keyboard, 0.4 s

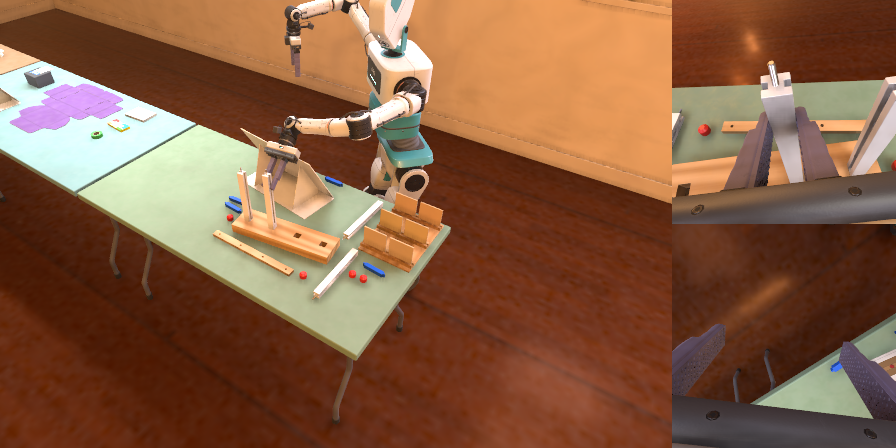R -194 970 2247, 0 100 0, 20 0 -98, 128. L -251 1082 1436, -35 58 -74, -90 0 43, 25. Base. Camera 1334, 0 66 75, 100 -1 0

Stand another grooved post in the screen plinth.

L> f4 x25
